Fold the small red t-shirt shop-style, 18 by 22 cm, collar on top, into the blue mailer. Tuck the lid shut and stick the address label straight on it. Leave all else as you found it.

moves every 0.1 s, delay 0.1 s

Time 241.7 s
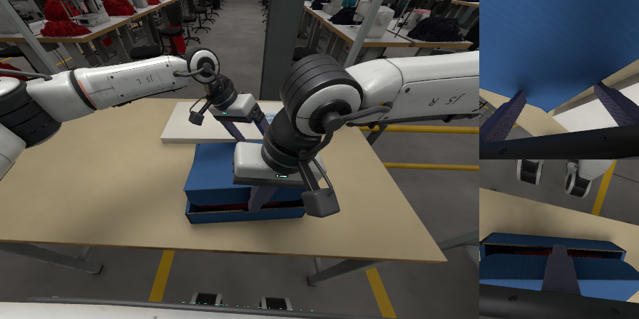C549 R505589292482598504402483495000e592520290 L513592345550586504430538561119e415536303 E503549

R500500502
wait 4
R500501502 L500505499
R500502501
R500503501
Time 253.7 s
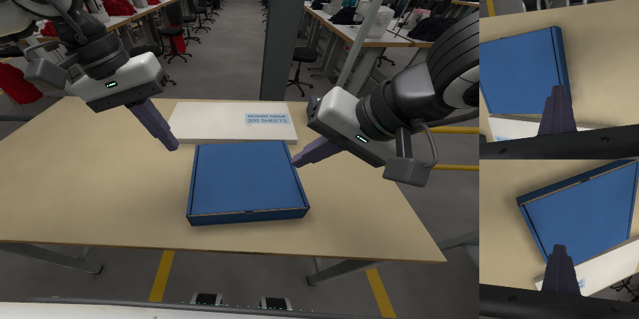C549 R531573313471588537415459531000e620521267 L461569319526596502404526494000e381519278 E503549

R524499516507510508500
R524500517507510508500
R523501517507510508500
R523502517506510508510
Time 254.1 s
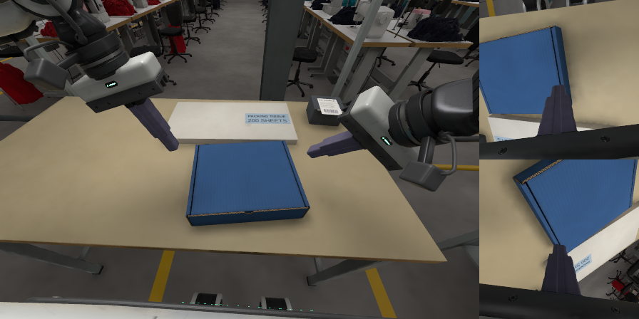C549 R542573321467580551426445539000e629528253 L461569319526596502404526494000e381519278 E503549

R523502517507510508507
R524502518507510508509
R523503518507510508500
R523504518507510508503
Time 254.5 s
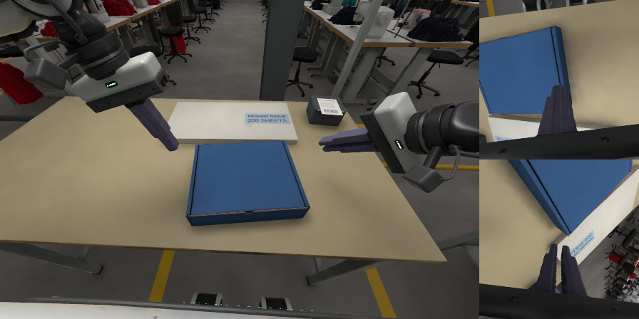C549 R552574328466570563440432543004e634533241 L461569319526596502404526494000e381519278 E503549

R522504518507510508500
R522504518507510508504
R521505519506510508500
R520505519506510508504
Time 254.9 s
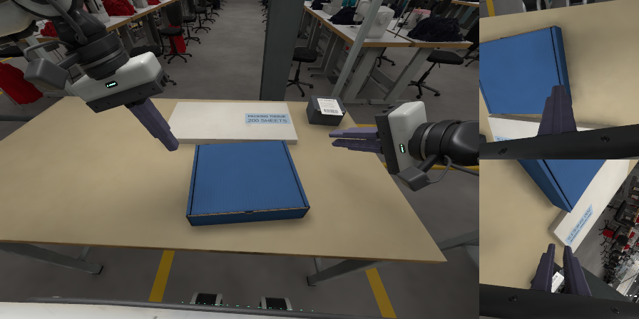C549 R562576336469558575456421543015e635536233 L461569319526596502404526494000e381519278 E503549

R520506518507510507500
R519506518507510507503
R518506518506509507500
R516506517506508507503
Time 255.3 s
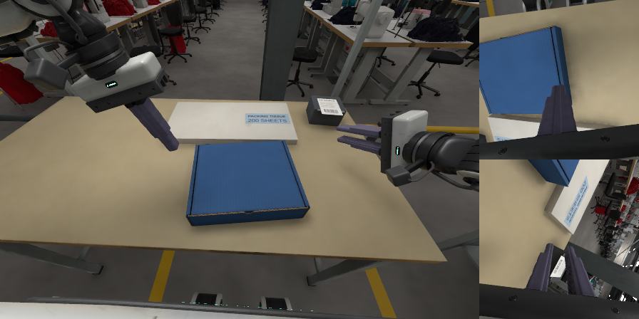C549 R570579345475547584472413540022e635538231 L461569319526596502404526494000e381519279 E503549

R511505513504506505500
R507503508503504503500
R505502506502504503500
R503502506502503503500
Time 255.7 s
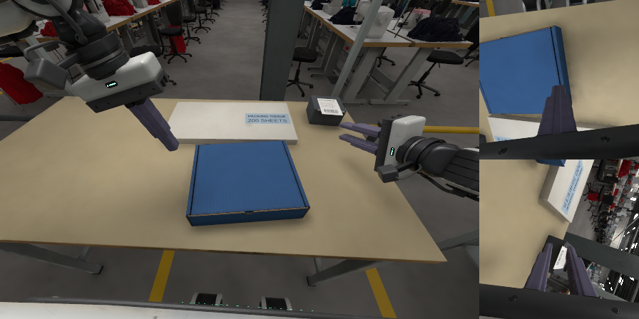C549 R575581350478541589481409537025e635539232 L461569319526596502404526494000e381519278 E503549

R504502507502503502500e499510502 Le500501500
R504502506502503502503e498515501
R501503506e498519501
R501501506502501501500e498520499
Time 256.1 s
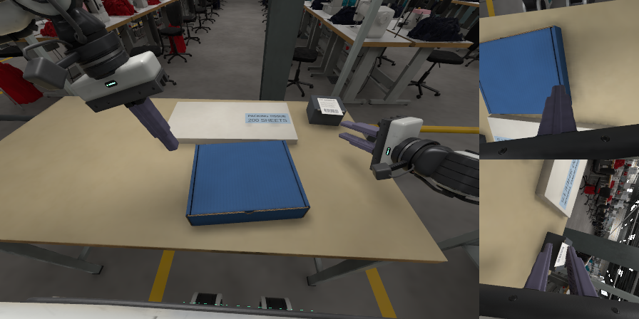C549 R576581352481538591486408535025e635543233 L461569319526597502404526494000e381519278 E503549

R506503505502503502500e497523496
R507502504502503502500e496523496
R505502505502503502500e496522497
R504502505502503502500e495521498
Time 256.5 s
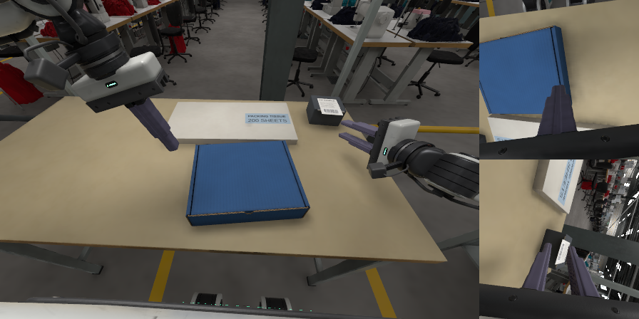C549 R578582355483535592489406534028e634552232 L461569319526597502404526494000e381519279 E503549

R505503507502503503500e492527498
R507505512503505504500e485544498
R509507515504507505503e476557498
R509508515505507505500e468560498
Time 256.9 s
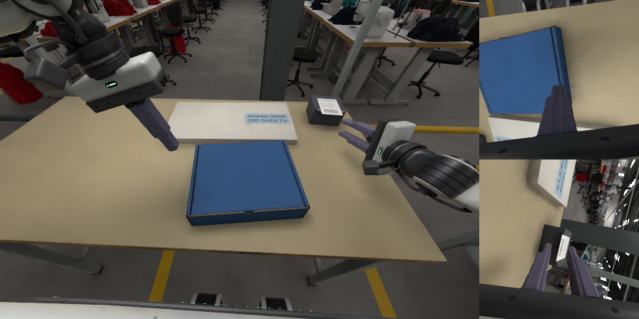C549 R580584359487531594497405530028e630566231 L461569319526596502404526494000e381519279 E503549

R508508515504506504500e466552500
R506508514e473535504
R504506513501501501500e483519507
R503505512e490511507
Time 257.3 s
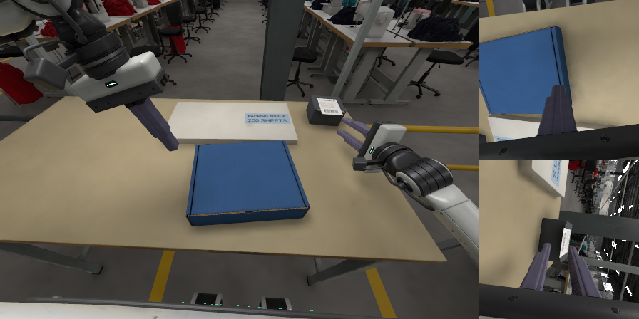C549 R584588365492526596503404526031e617587232 L461569319526596502404526494000e381519278 E503549

R502504510e493506507
R501503505
hold
hold
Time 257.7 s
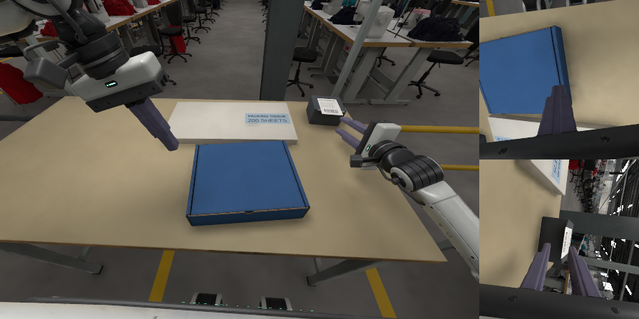C549 R585589368492526596504403526031e614590234 L461569319526596502404526494000e381519278 E503549

hold
R500500504
R499500507500500500497e494505507
R499501510e492506509
R499502511
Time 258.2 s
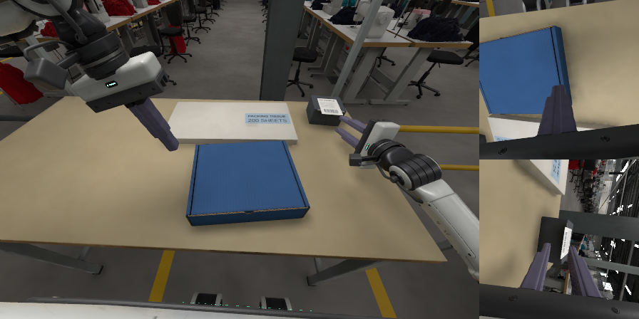C549 R585589370492525596503403526031e613590236 L461569319526597502404526494000e381519279 E503549

R499501512
R499502513
R500502514
R500502514
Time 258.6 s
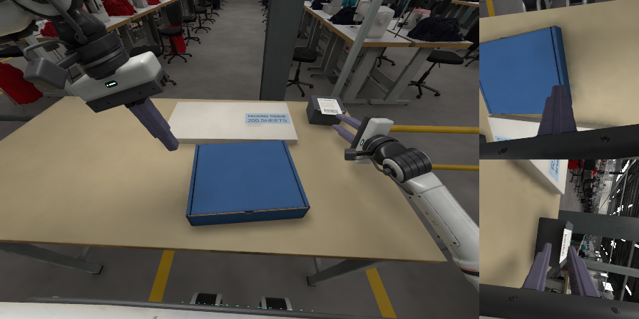C549 R584590375492526596504403526028e610591241 L461569319526597502404526494000e381519279 E503549

R500502514
R501501515500500500497
R501502514
R501501513
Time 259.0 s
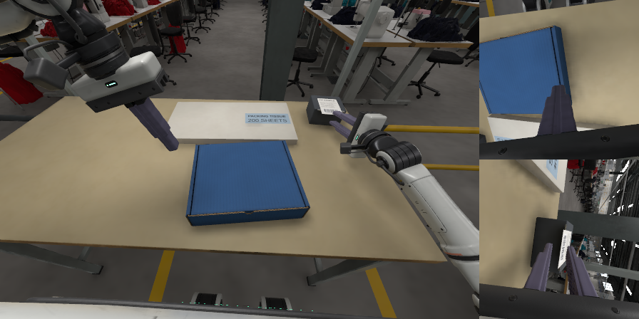C549 R584591382492525596504403526025e608591246 L461569319526597502404526494000e381519279 E503549

R501501512
R501501512
R501501510
R501501508
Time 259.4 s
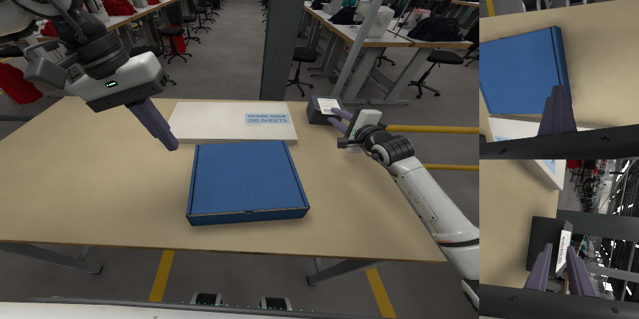C549 R585592388492525596504403526025e607590251 L461569319526597502404526494000e381519279 E503549

R501500504
hold
R500500500
hold
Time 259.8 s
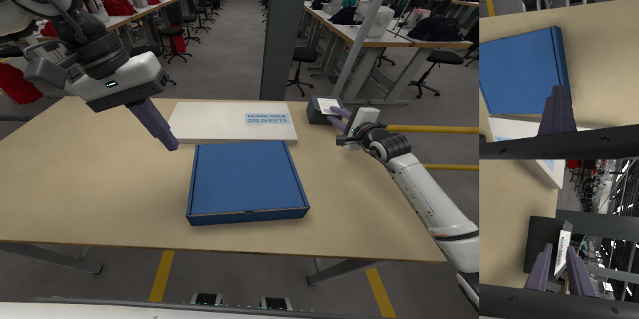C549 R585592390492525596504403526025e606589253 L461569319526596502404526494000e381519279 E503549

R500500500500500500475
hold
hold
hold
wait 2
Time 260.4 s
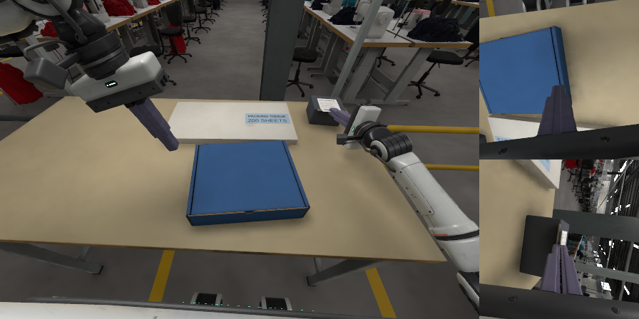C549 R585590390492524597503403524000e607589253 L461569319526596502404526494000e381519279 E503549

hold
hold
R500506500
R500504500
R501503501
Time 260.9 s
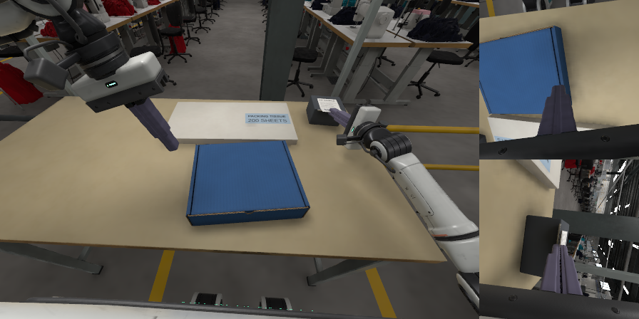C549 R585590390492524597503403524000e606590253 L461569319526596502404526494000e381519279 E503549

R501501501
R501499502
R501497502
R501495502
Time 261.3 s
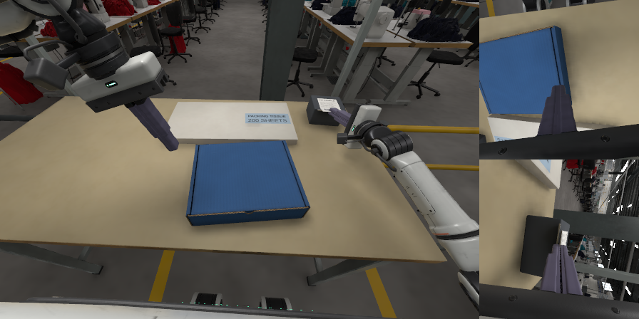C549 R585590390492525596504403526000e607589253 L461569319526596502404526494000e381519279 E503549

R501494503
R501495503
R500497502
hold
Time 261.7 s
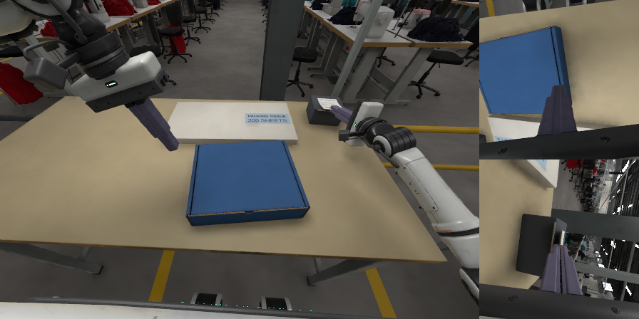C549 R585588391492526596504403526000e607588254 L461569319526596502404526494000e381519278 E503549

hold
hold
R500498500
R500496501
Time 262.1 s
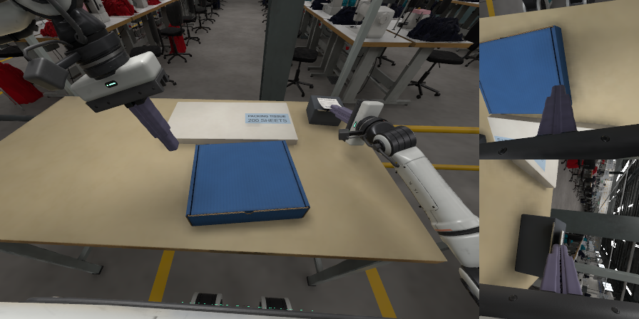C549 R585587391492526596504403526000e607588255 L461569319526596502404526494000e381519279 E503549

R501494501
R501494501
R500493502
R500493502
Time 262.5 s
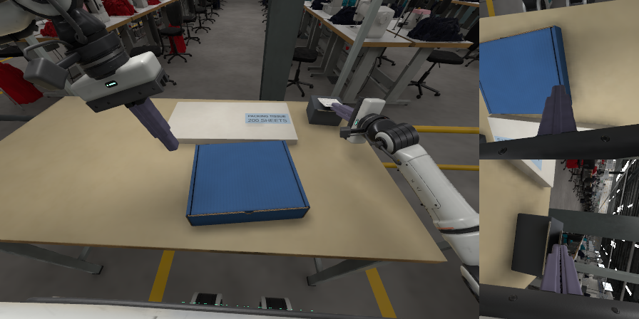C549 R586585391492525596504403526000e608587255 L461569319526597502404526494000e381519279 E503549

R500493502
R500493502
R500493502
R500494502
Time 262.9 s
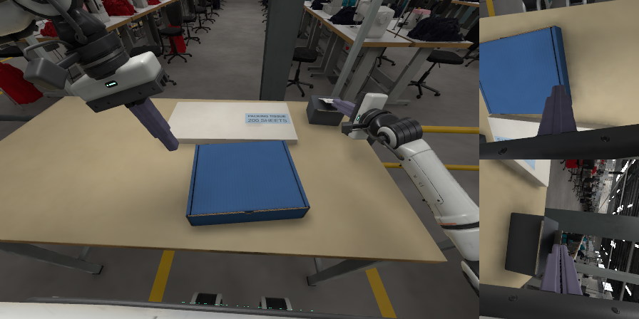C549 R585582392492525596504403526000e608586257 L461569319526597502404526494000e381519279 E503549

R500495502
R501496502
hold
R500499500
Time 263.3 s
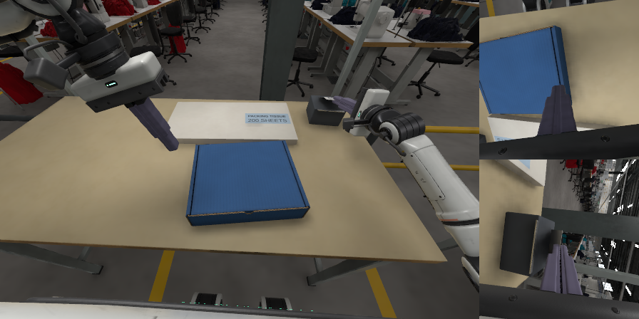C549 R586580393492526596504403526000e608584258 L461569319526596502404526494000e381519279 E503549

hold
hold
R500498501
R500496501
